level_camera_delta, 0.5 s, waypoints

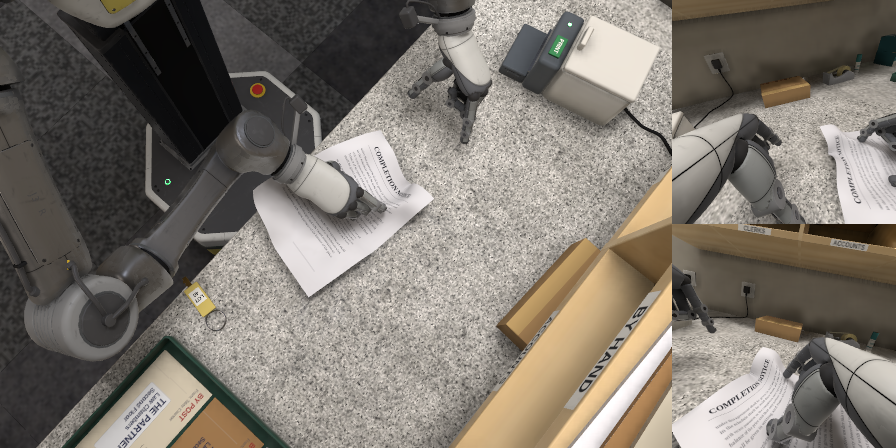R 45 923 272, 49 86 12, 65 -27 -71, 42, tips 12 11 134, 16 91 135, 6 47 80, -11 43 71. L 171 875 394, -29 91 -31, -75 -2 66, 71, tips 9 9 133, 17 -111 135, 7 -47 80, -11 -43 72. Camera 953, -1 97 23, 100 1 0

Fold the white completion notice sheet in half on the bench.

R502514499518501529502t500499500i500501500m500500501r500501500 L500500500500500500499t501500500i500499500m500500500r500500500
